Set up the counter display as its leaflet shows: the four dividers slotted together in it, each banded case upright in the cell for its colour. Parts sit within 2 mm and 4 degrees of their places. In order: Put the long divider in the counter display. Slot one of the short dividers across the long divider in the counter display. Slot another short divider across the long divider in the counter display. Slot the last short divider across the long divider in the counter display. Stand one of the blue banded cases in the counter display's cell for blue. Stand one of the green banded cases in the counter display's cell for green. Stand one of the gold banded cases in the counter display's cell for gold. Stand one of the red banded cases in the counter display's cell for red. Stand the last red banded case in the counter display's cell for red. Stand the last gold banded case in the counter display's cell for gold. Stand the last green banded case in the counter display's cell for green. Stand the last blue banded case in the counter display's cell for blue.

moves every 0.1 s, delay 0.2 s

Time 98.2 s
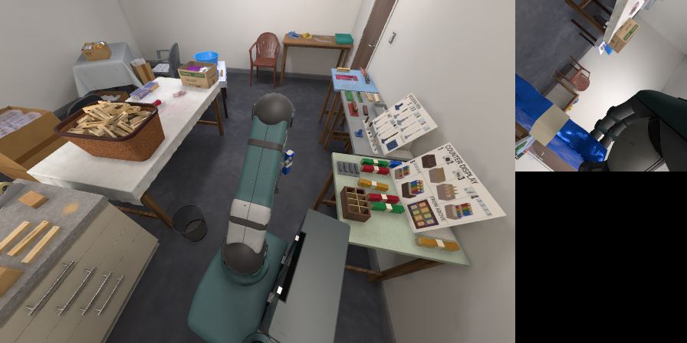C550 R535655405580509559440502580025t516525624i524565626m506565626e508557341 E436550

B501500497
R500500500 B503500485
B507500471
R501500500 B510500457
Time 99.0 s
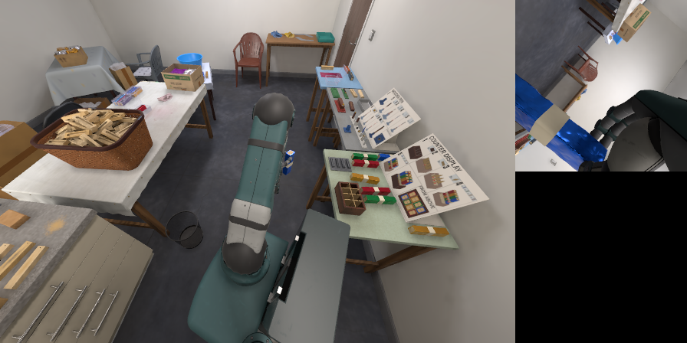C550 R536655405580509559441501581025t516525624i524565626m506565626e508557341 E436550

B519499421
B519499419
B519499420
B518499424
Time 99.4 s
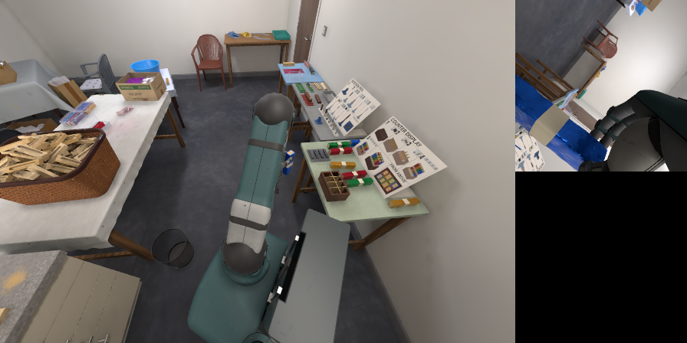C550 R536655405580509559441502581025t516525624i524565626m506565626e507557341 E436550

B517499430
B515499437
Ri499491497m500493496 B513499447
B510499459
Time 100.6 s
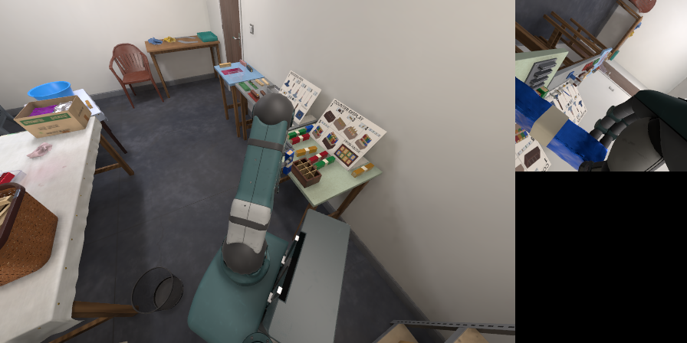C550 R536655405580509559441501580025t516525624i524565625m507565625e508557341 E436550

R538500502501508500500
R544500502501509500500
R548501502500509501500
R549500502500509501500
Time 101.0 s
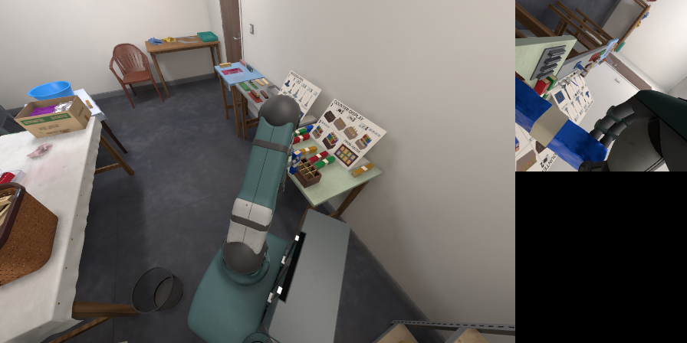C550 R547655405585509552447501585025t516525624i524565625m507565625e512558341 E436550

R548500501501509500500
R546500501501508500500
R540501502500507500500
R531501503500505500500
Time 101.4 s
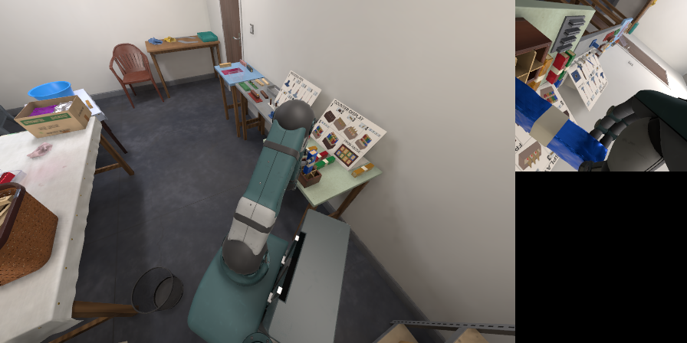C550 R567655406591509541459500591025t515525624i524565625m507565625e520560339 E436550

R520505503500503500500
R511509502
hold
hold
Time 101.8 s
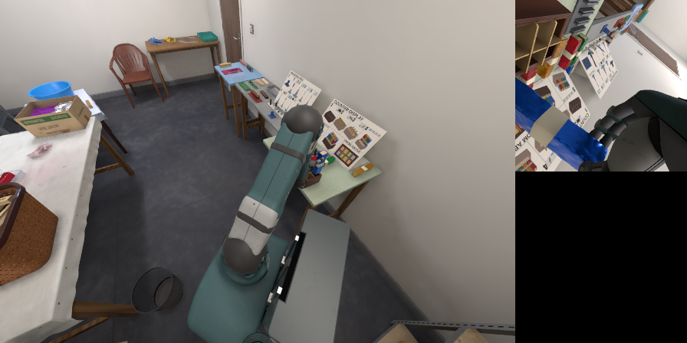C550 R579657407593509535465500594025t516525624i524565625m507565624e527564339 E436550

R500500499
hold
R500501500
R498503501500500501500
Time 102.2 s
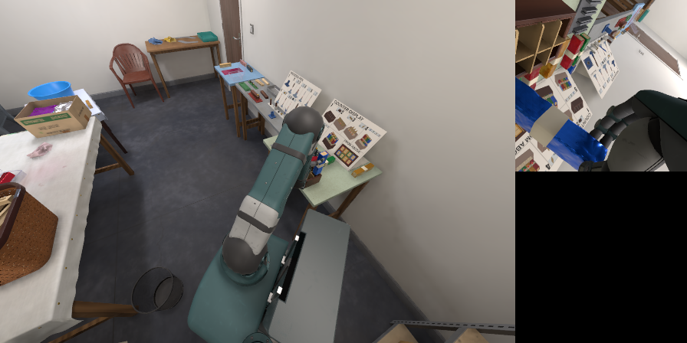C550 R579658407593509535465500594025t516525624i524565625m507565625e527565340 E436550

R498506501
R499507501
R499507501
R499508500
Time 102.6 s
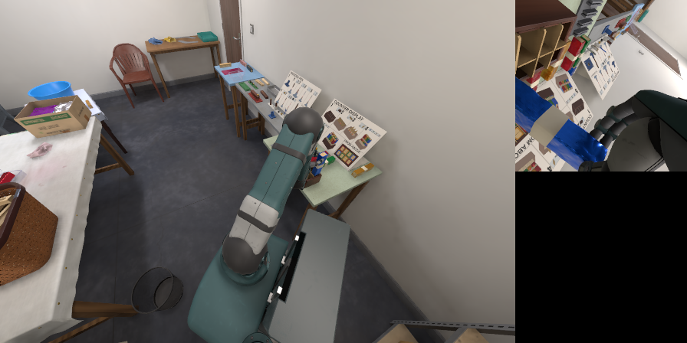C550 R579660407593510535465499594025t516525624i524565625m507565625e527566341 E436550

R499508500
hold
hold
R500500499
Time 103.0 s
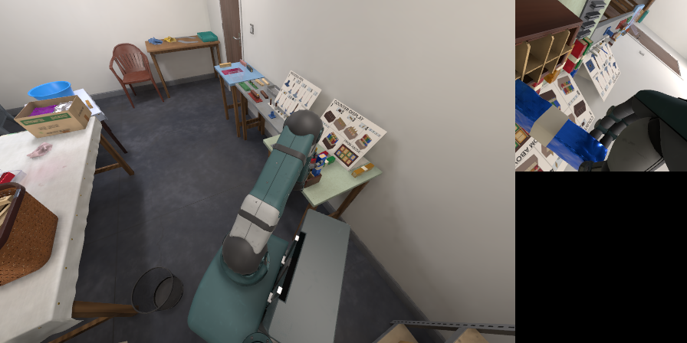C550 R579663407593510535464499593025t516525624i524565625m507565625e528568342 E436550

hold
R500500500
hold
R500503500t501513497i499493498m499495499
R500510500t500511498i499495499m499496500
R500516500t500509498m500497499
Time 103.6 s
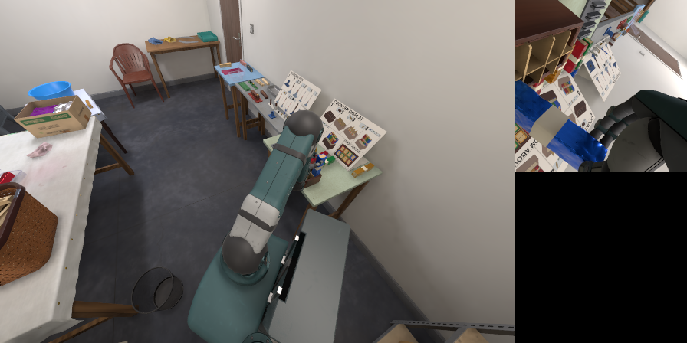C550 R579663407593510535464499593025t516525624i524565625m507565624e528568342 E436550

R500517501501500500500t500507499i499496499m500497499
R499516501t500506499
R499517500
R499515500t500506499i500496499m500497499
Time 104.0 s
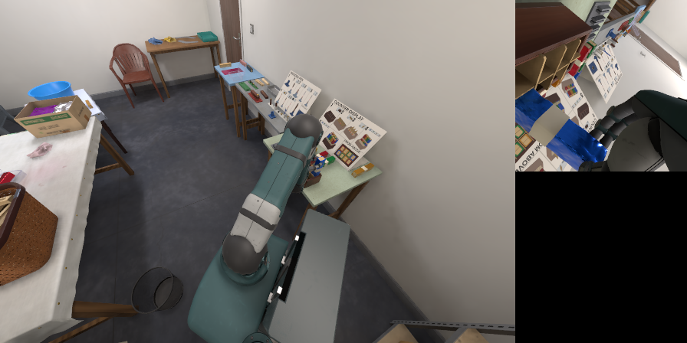C550 R579669408593510535465499593026t515525624i524566626m506566625e530575345 E436550

R500514500m500498499
R500509500
R500504500t500506499
hold
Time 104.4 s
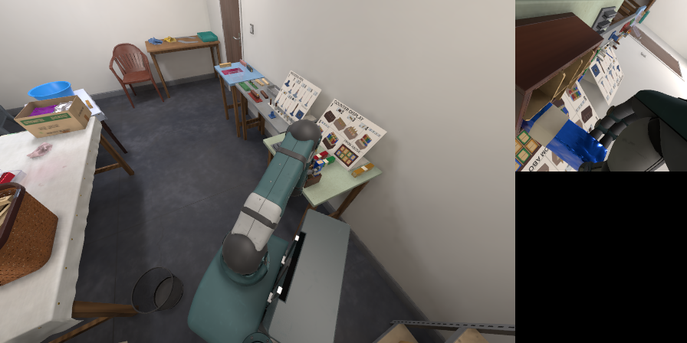C550 R579675408593510536464499593026t515524625i524565625m506566625e531579347 E436550

R499500500
Rt501505499
hold
Rt501504499i500498499
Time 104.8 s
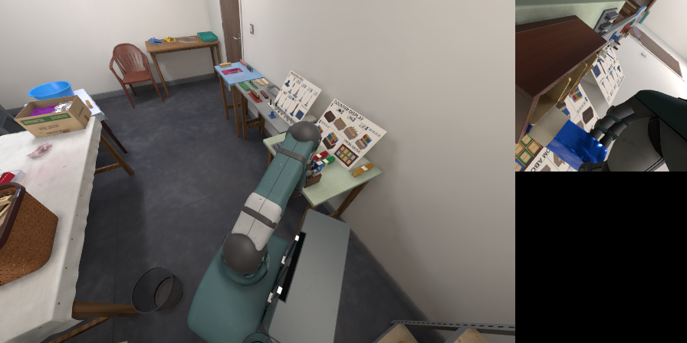C550 R578676408593510536464499593028t515523625i524566625m506566625e532580348 E436550

Rt500502500i500499500m500499500
Rt500499500i500501500m500501500
Rt500497500i500503500m500504500
Rt500495500i500505500m500506500
Rt500491500i500512500m500511500
Rt500494500m500508500
Rt500497500i499506500
hold
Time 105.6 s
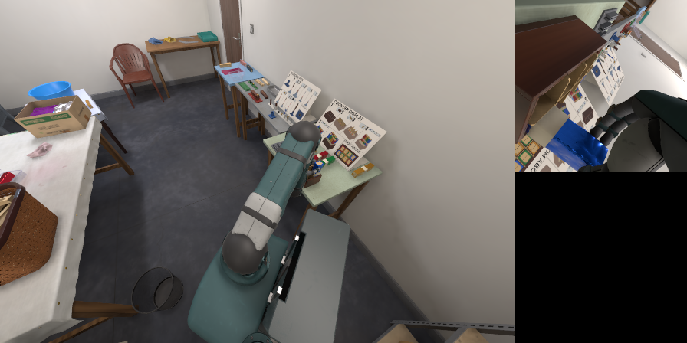C550 R578676408593510536464499593043t515517625i524574626m506575625e532580348 E436550

hold
R499498500
R497489499
R494479497500499500500
R489473494
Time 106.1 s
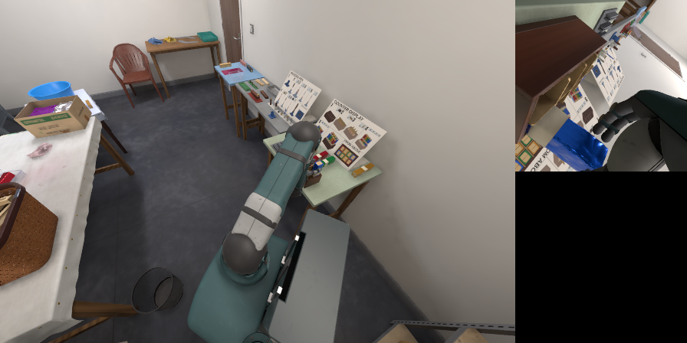C550 R578676408593510536464499593047t515515625i524578625m506578625e531580348 E436550

R484474492500498502500
R482480491501499508500
R484486491501500516500
R495492497502503524500
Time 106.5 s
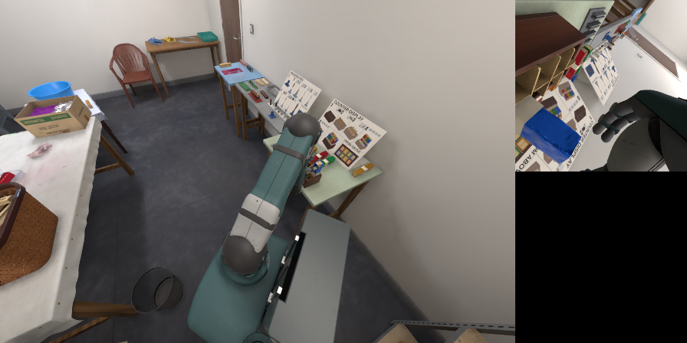C550 R574666406592511537463498593047t515515625i523578625m506578625e527570344 E436550

R507496504503506528500
R514498508503509530500
R514498509502510530500
R513497508503511529500
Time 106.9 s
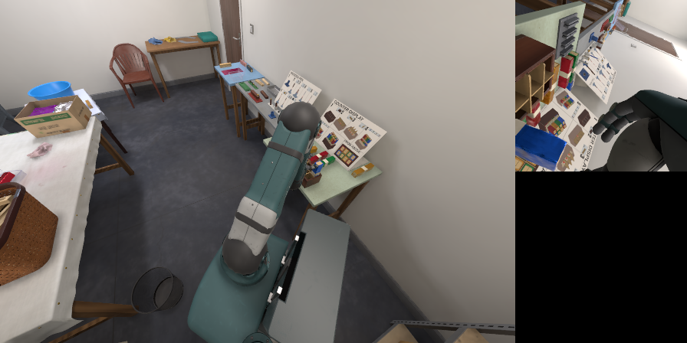C550 R571663404586537535469485594047t515515625i523578625m506578625e524560337 E436550

R514497508503512528500
R515499508503514528500
R515499508503515528500
R515499507503516527500
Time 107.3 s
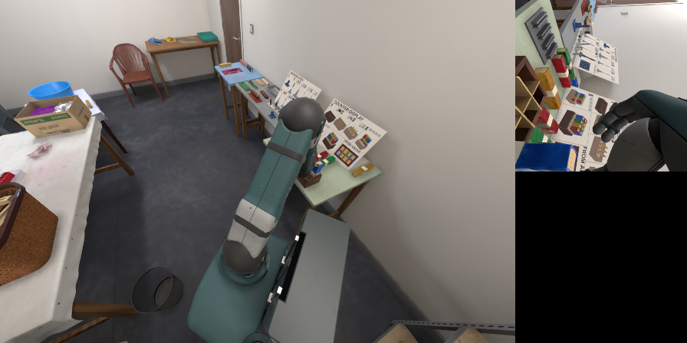C550 R577664408565572523497472596047t515515625i523578625m506578625e523554331 E436550

R516499507502517526500
R516500508502517525500
R515500508502518524500
R515500507502520524500
